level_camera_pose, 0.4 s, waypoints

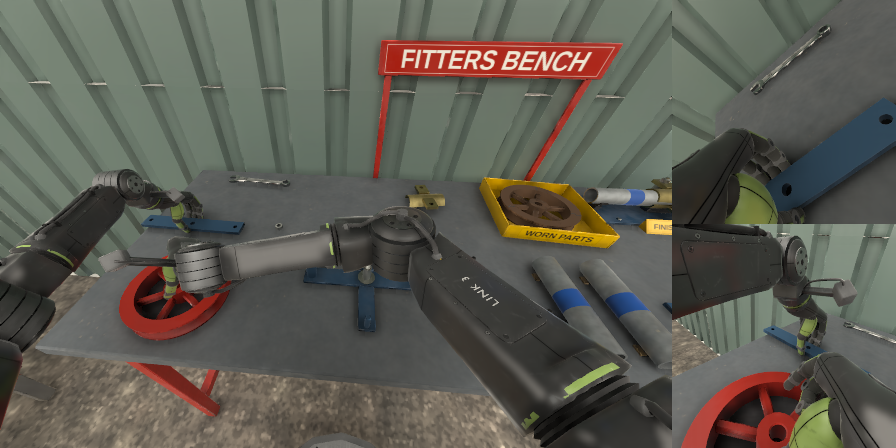R -348 429 315, -56 83 -4, -31 -16 94, 47, tips 15 5 125, 15 90 126, 6 43 74, -10 41 66, -22 39 59. L -417 480 536, 1 100 1, -14 1 -99, 38, tips 15 -21 124, 21 -75 125, 4 -74 125, -13 -74 122, -28 -71 109. Base. Head -7 42. Camera 495, 0 67 74, 100 0 0
R413607329444583496469484594047t500500500i500500500m500500500r500500500l500500500 L396620384501600501486501401038t500500500i500500500m500500500r500500500l500500500 B500500500 E500500

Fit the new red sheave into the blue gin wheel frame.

R413616328444583496468483593039t501508500i501493500r500500499 L396620384501600501486501401023t502467488i500516497m500512497r500506499 E504502
